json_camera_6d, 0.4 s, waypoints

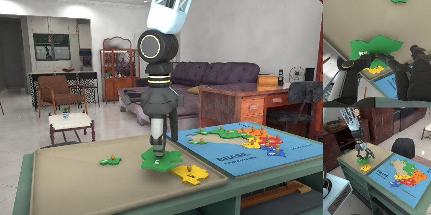R -3 113 710, 2 97 24, 15 -24 96, 6, tips 0 -17 175, 30 98 175, 0 13 178, -30 96 176. Base. Camera 326, -1 -98 -19
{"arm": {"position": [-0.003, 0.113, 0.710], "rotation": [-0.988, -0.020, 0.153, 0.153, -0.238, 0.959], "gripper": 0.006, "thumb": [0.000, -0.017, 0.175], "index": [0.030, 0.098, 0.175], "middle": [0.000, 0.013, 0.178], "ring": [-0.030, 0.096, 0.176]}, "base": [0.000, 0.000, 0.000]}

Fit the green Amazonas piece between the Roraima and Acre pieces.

{"arm": {"position": [0.023, 0.104, 0.757], "rotation": [-0.989, 0.038, -0.145, -0.150, -0.236, 0.960], "gripper": 0.000, "thumb": [0.000, -0.006, 0.172], "index": [0.030, 0.094, 0.177], "middle": [0.000, -0.004, 0.171], "ring": [-0.030, 0.094, 0.176]}, "base": [0.000, 0.000, 0.000]}
